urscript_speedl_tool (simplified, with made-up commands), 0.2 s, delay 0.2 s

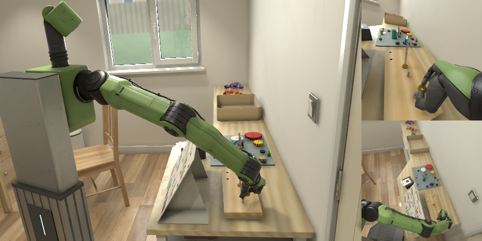R 212 671 1026, -22 95 23, 72 -1 70, 9, tips 17 30 107, 18 62 109, 6 45 63, -10 43 56. Base. Camera 737, -2 32 95, 100 6 0

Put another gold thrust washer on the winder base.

speedl(in_tool([0.015, -0.014, 0.009, 0.05, 0.01, -0.14]), a=5)
rq_move(255)
set_thumb([0.000, 0.000, 0.000])
set_index([0.000, 0.000, 0.000])
set_middle([0.000, 0.000, 0.000])
set_ring([0.000, 0.000, 0.000])
set_base([0.000, 0.000, 0.00])
